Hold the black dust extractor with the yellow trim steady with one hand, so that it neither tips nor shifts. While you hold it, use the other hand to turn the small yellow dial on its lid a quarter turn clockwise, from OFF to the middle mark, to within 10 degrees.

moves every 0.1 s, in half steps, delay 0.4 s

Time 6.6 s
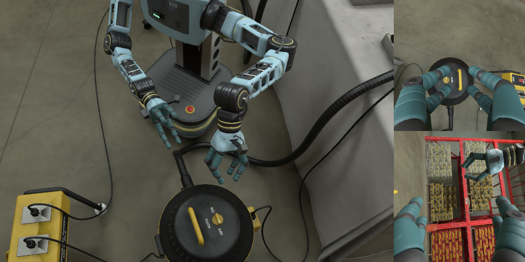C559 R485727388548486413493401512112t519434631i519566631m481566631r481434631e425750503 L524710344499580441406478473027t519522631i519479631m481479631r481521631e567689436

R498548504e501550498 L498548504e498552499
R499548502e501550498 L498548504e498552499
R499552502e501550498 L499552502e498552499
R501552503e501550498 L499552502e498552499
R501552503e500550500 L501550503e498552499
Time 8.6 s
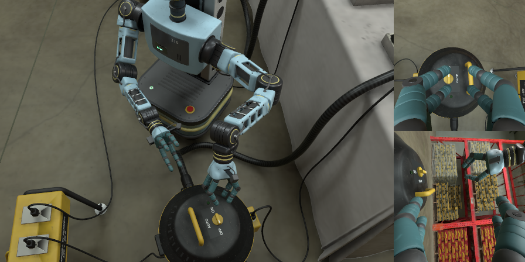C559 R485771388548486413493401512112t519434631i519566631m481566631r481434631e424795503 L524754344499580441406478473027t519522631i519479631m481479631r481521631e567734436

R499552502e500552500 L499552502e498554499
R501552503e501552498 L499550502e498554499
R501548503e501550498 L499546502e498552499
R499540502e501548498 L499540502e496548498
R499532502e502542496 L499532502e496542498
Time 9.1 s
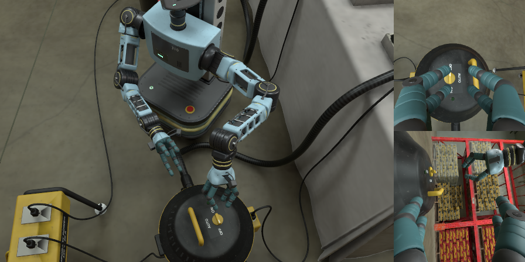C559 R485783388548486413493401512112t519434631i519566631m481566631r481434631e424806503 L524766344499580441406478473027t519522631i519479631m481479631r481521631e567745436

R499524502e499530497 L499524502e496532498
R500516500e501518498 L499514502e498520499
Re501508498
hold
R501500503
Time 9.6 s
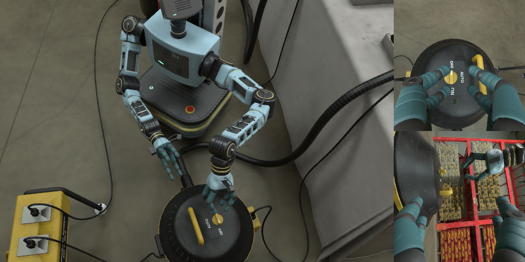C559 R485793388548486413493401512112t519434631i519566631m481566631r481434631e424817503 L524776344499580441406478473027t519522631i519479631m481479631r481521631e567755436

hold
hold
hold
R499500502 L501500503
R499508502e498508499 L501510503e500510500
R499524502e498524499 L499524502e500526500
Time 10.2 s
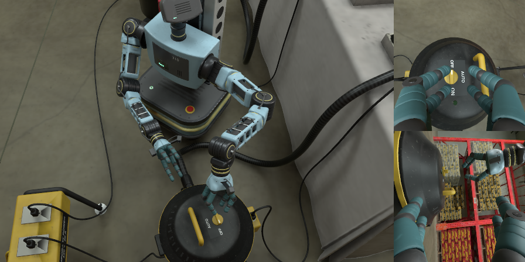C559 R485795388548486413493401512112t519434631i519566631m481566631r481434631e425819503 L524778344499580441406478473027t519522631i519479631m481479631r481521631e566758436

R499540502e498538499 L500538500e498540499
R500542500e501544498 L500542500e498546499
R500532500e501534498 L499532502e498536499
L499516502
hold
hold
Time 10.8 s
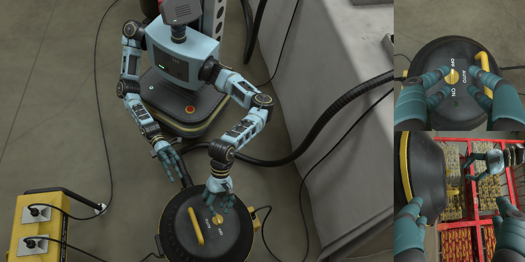C559 R485800388548486413493401512112t519434631i519566631m481566631r481434631e424823503 L524783344499580441406478473027t519522631i519479631m481479631r481521631e567761436

hold
R499500502
Re490492498
Re481486494
Re475480491
Re474478489
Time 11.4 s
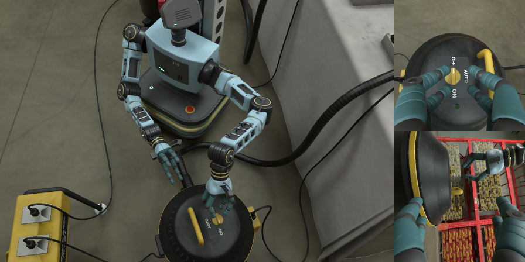C559 R485803388548486413493401512112t519434631i519566631m481566631r481434631e424827502 L524786344499580441406478473027t519522631i519479631m481479631r481521631e566766436

Re476478490
Re476476490
Re476474490
Re476472490
Re477468488
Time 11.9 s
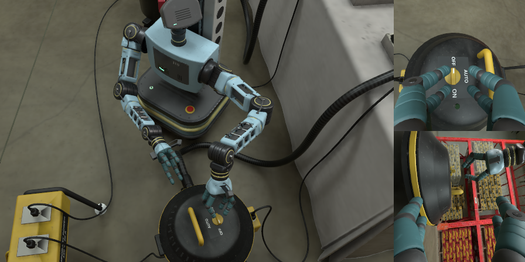C559 R485803388548486413493401512112t519434631i519566631m481566631r481434631e421825501 L524786344499580441406478473027t519522631i519479631m481479631r481521631e566766436

Re475462487
Re472450484
Re471438481
R501494498e478436480 L502500501502500501500
R505490493e495452482 L502502496506500501500
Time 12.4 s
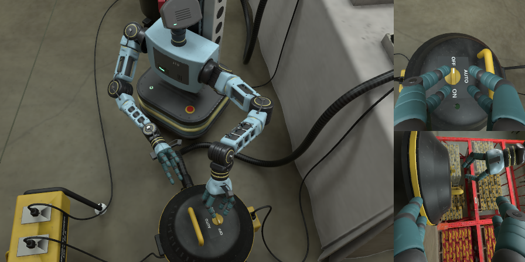C559 R485803388548486413494401512112t519434631i519566631m481566631r481434631e416819499 L524786344499580441406478473027t519522631i519479631m481479631r481521631e566766436

R512486488 L504508491513500501500
R520484480 L503514488518502499500
R525480474 L505520489522502499500
R528482471 L502526490525502498500
R528486471e552490486 L503526493525500498500e447484481
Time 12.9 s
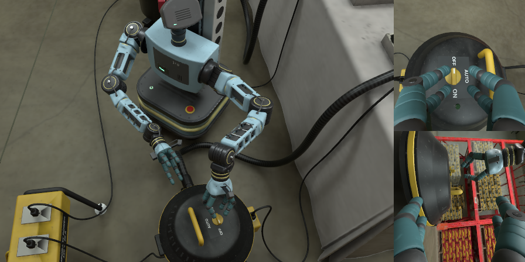C559 R485802387548486413494401512112t519434631i519566631m481566631r481434631e411808495 L524787343498582442406479472027t519522631i519479631m481479631r481521631e566766436

R525494472e555496489 L502528495525500498500
R521502476 L502524496523500497500
R516512483 L501524498522500499500
R510516491e528510501 L498522499520500500500
R504514495e516502498 L500518500516500498500
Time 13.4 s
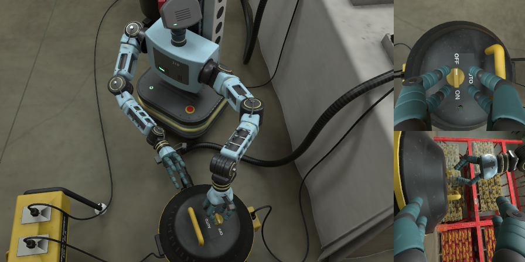C559 R491799381548486414493401512112t519434631i519566631m481566631r481434631e419806492 L525792341499591458406485470027t519522631i519479631m481479631r481521631e557763432

R500508500500502500500 L500514500512500498500
R500506500 L500512500509500500500
Rt500497499r500497499
Rr500495498 L499504502503500499500
Rt500494498r500493498
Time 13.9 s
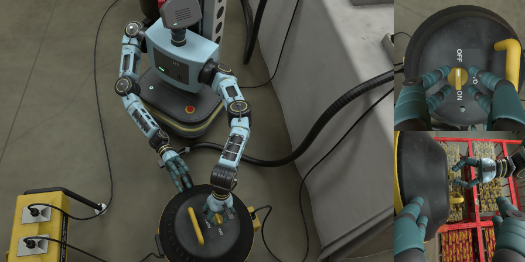C559 R493801378548487414493401512112t519436632i519566631m481566631r481436632e427807492 L525797341499596472406490468027t519522631i519479631m481479631r481521631e546763428

Rr500492497 L500502500
Rt499493497r500491497 Lt500495500i500504500m500504500r500496500
Rt499492497r500490496
R500502500500500500500 Lt500495500i500504500m500504500r500496500
Rt499491497r500489496 Lt500495500i500504500m500504500r500496500
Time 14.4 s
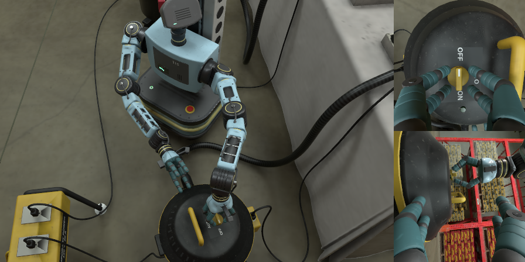C559 R493802378548489413494401509112t519438633i519566631m481566631r481439633e427806491 L525798341500597475406491468027t519522631i519479631m481479631r481521631e541764427

Rt499490496r500487495 Lt500495500i500504500m500504500r500496500
Rt499489496 Lt500495500i500504500m500504500r500496500
Rt499488495r500485494 Lt500495500i500504500m500504500r500496500
Lt500495500i500504500m500504500r500496500
R500504504t499487494r500484493 Lt500499499i500504500m500504500r500496500
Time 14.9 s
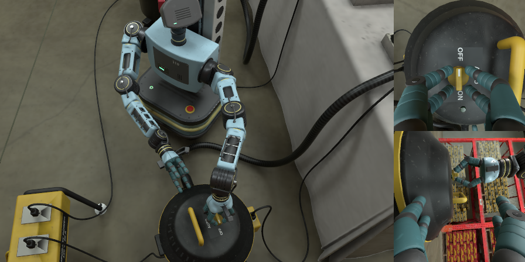C559 R493802378549492413495400506111t519438633i519566631m481566631r481439633e427803491 L525798341500597475406492468015t519515631i519483631m481483631r481517631e540764427

Rt498487494r500483493 L501504498t500500499i500504500m500499500r500496500
Rt498486494r500483492 Lt500496499i500503499m500504499r500497499
R499506506t498486494r500482492 L501504498t500490496i500512494m500513494r500488494
Rt498486493r500482491 Lt500484493i500520489m500522489r500480489
Lt500484492i500522488m500524488r500477488
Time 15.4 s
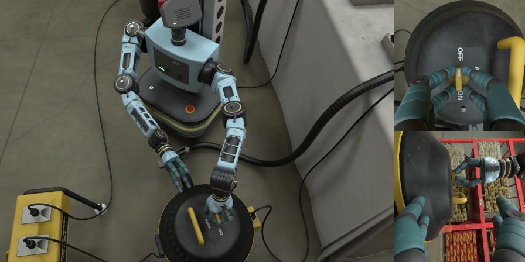C559 R493802377549492413495400506112t519437632i519566631m481566631r481438633e427802490 L525798341500597475406492468007t519511631i519488631m481487631r481512631e540764427

Rt498486493r500481491 Lm500523488r500478488
R499508506t498486493r500481491
R499508506r500480491 Li500519490
Rr500481490
Rr500481490 Li500516492
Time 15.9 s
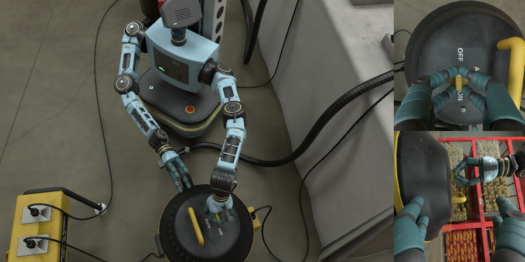C559 R493801377549491413493400507112t519435631i519566631m481566631r481437632e427803490 L525798341500597474406492468000t519505629i519492629m481489631r481510630e541764427

Rr500481489 Lt500490495i500513493m500520490r500481490
Rt499489495r500481488 Lt500496499i500506498m500508497r500492497
Rr500481488 Lt500501500i500499500m500499500r500501500
Rr500481488 Lt500503500i500497500m500497500r500503500
Rt500490496r500482488 Lt500505500i500495500m500496500r500505500
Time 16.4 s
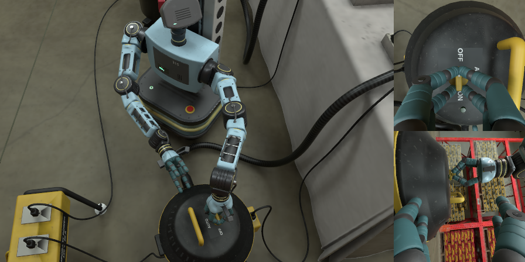C559 R493801378548489413493401509112t518433630i519566631m481566631r481435633e427804491 L525798341500597474406492468000t519505629i519494628m481489630r481510630e541764427

Rt500491496r500482488 Lt500509501i500491502m500494500r500506500
Rr500483489 Lt500512502i500488503m500496500
Rt501491495 Lt500512502i500487503m500498500r500503500
Rr500484491 Lt500505501i500494502
Rr500484492 Lt500501501i500499501
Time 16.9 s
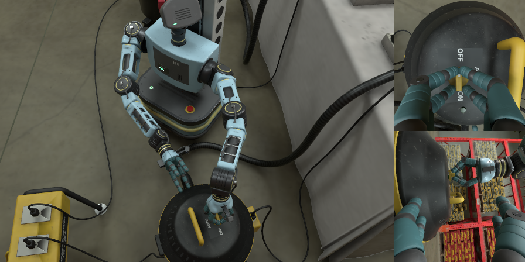C559 R493801378548488413493401510112t517432631i519566631m481566631r481433630e427805491 L526798341500597474406492468000t519508628i519491628m481485631r481514631e541764427

Rr500484493 Li500502500
Rt501491495 L500502500
Rr500485494 L500504500503500499500
Rt502491496 Li500501500
R500502500500500500500t501492497r500485494 L500502500500500500500
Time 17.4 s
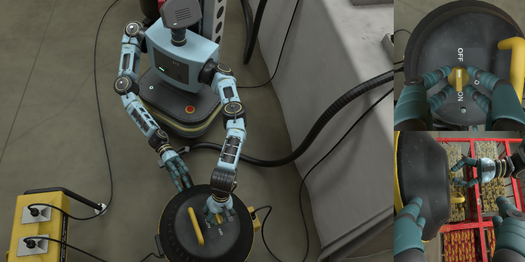C559 R493801378549489413493401509112t518433631i519566631m481566631r481433629e426804491 L525798341500597475406492468022t519519631i519480631m481482631r481518631e541764427

Rt501492497
Rt501493496r500485493
hold
R498504504t500495497
Rt500494498 Lt500498499i500502499m500502499r500498499
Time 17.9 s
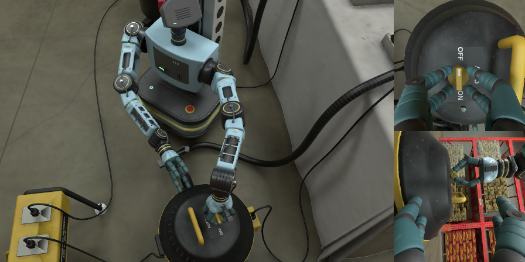C559 R493801378549492413495400506112t519433631i519566631m481566631r481434631e426802490 L525798341500597475406492468020t519518631i519482631m481482631r481518631e539764427

R498506505 L499504497503500499500t500495498i500507498m500507498r500493498
Rt499495498 L500506496t500498500i500502500m500502500r500499500
R499508506r500487493 L498506495t500496499i500506498m500506498r500495498
Rt499496498 Lt500502501i500497501m500498501r500503501
hold
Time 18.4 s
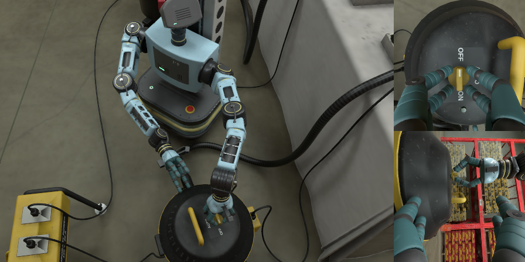C559 R493801378549493413497400506112t520432630i519566631m481566631r481433631e426799490 L526798341500597475406492468019t519517631i519483631m481483631r481517630e540764427

Rr500485492 L497506497m500497502r500503502
Rt498496499 Li500498501
hold
Rr500485492 Lm500498502
R501506503496500498500 Lt500495500i500505500m500503501r500495500
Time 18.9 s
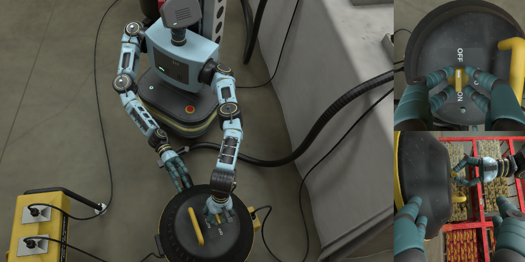C559 R493801378548492413494400506112t519433630i519566631m481566631r481435631e426801490 L525798341501597476406493468016t519516631i519484630m481484630r481516630e537765426

R499506502497500497500r500486493 L501506498500500500500
R499506502498500495500t499497498 Lt500495500i500505500m500504501r500495500
Rt499498498 L498506499t500499499i500502499m500502499r500497499
Lt500495498i500509497m500509497r500491497
Rt499498499 Lt500491496i500515493m500515493r500485493
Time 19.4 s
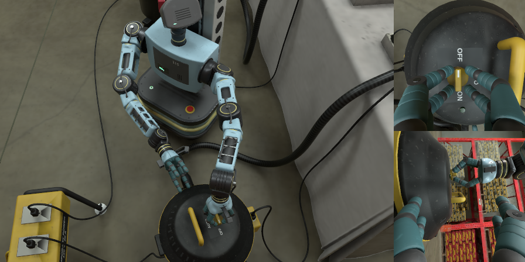C559 R493801378549491413494400507112t519433631i519566631m481566631r481433630e426803490 L525798341501597476406493468014t519515631i519485631m481484631r481515631e536765426

R501504503t499498500r500485493 L499504497t500489495i500519491m500519492r500481491
Li500519491m500518492r500482491
R498502499502500496500t499499500i500499500m500499500r500485494 L500502500
Rr500486493
Rt500499499r500485493 Lt500492497
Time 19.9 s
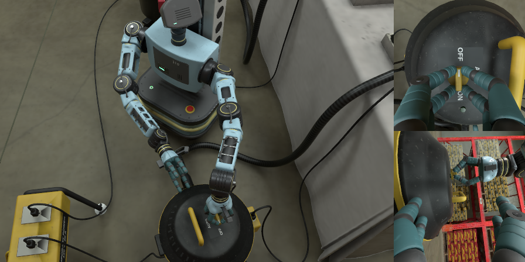C559 R493801378548492413493400506112t518433630i519566631m481566631r481435631e426803491 L525798341501597476406493468005t519509630i519489631m481488630r481510630e537765427

Rt500499499 Li500517492
Rr500483492
R504502506492500499500 L499502497502512496500i500516492m500516493r500483491
L499502497501530492500t500493497r500484492
Rr500482491 L498504499502558486500i500515493m500515493
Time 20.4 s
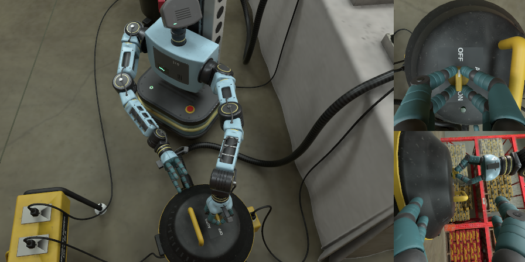C559 R492802377549495413493400502112t518434631i519565631m481565631r481437632e425799490 L525798341501597476406493468003t519509629i519490630m481488630r481510630e538765427

Rt501500500 L500504500501586478500
R503502503 L500502500500606474500t500494497i500515493r500485492
Rr500481491 L501502498501616472500t500494498r500486493
Rr500481490 L501502498501618472500
L499504497502618470500t500493497i500516492m500517492r500484492
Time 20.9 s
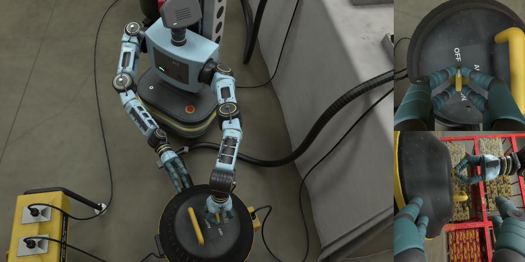C559 R492802377548494413493400503112t518434631i519565631m481565631r481437632e425800490 L525798341501597476401498488003t519509629i519489630m481488630r481510630e536765426

Rr500480490 L499504497501612472500
L499504497502600475500
L499504497502582479500i500518491m500518491r500481491
Rr500480490 L498504499501560483500t500492497i500520490m500519490r500479489
L498504499501540487500t500491497r500477488
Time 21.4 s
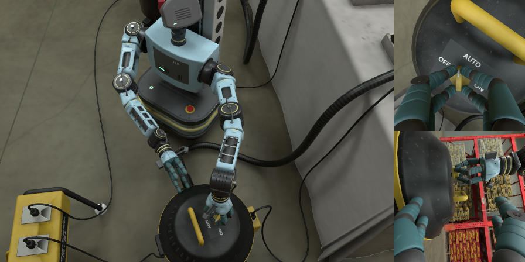C559 R492802377548494413493400503112t519434631i519565631m481565631r481436631e426800490 L525798341501597476426517565003t518508629i519489630m481488630r481510630e538765427

Lm500519489r500476487
Rt500501500
Rr500479490
hold
hold
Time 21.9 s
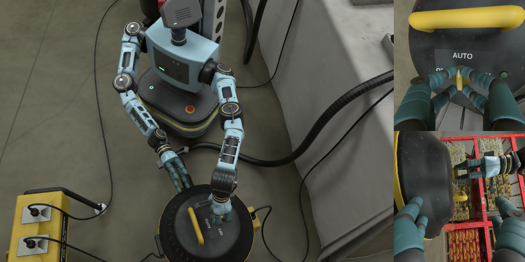C559 R492801377548494413493400503112t519434631i519565631m481565631r481436631e426800490 L526798341500597476468523592003t519508628i519489630m481489631r481512631e538765427

Rt500499501i500501500m500501500r500478489 Lt500496499i500510496m500510496r500487495
Rt500499500r500477488 Lt500501500i500501500m500501500r500501500
Rt500499500i500501500m500501500 Lt500502500i500498500m500498500r500502500
Lt500504500i500496500m500496500r500504500
R499504497501500498500 L501504498500500500500t500512501i500489499m500488499r500511499
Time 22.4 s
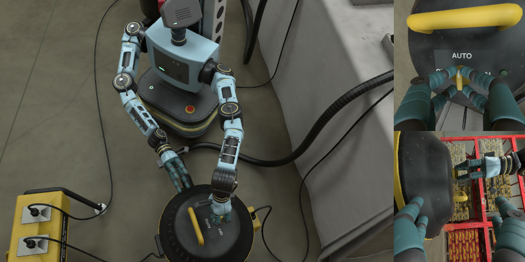C559 R492801377548494413495400503112t519435631i519565631m481565631r481436632e426800490 L526798341499597476470523593003t519508628i519489630m481489630r481512631e537765427

Rr500478487 L501504498t500529502i500474499m500476499r500522499
Lt500524502i500477500m500478500r500522500
Li500484500m500485500
Rr500476486 Lt500504501i500494501r500507500
L500500500
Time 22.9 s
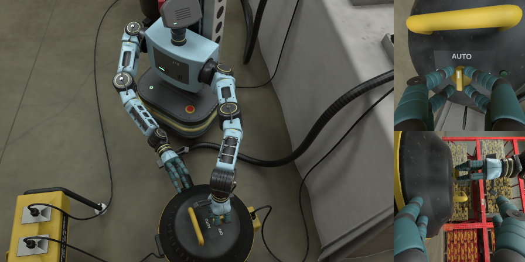C559 R492801377548496412497400502112t519434631i519566631m481566631r481435632e426798490 L525798341500597476470523593018t519517629i519482630m481482631r481518631e537765426

R501500507r500475486 L500496500
R495492515r500475486 L499484502493500501500
R491484526 L500470504487500501500
R482478542r500478486 L500450509478500501500
R476472551r500495496 L501438513473500501500t500501500
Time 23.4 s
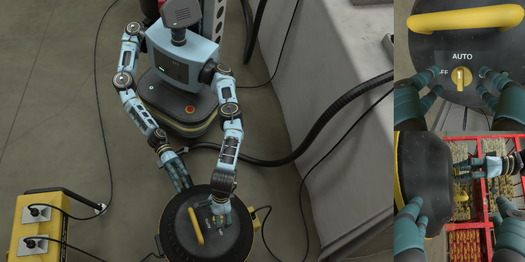C559 R492801376548497412496400501112t519434631i519566631m481566631r481436632e426796489 L525798341500597476470523593058t519537631i519463631m481464631r481537631e537765426

R470470554r500514508e427454516 L501432518469500502500
R469472556r500519511e432450521 L502432520469500502500
R468476558r500516509e436456522 L500434524469500502500
R469480556 L500438526471500502500
R471486551r500505502 L499448528473500501500
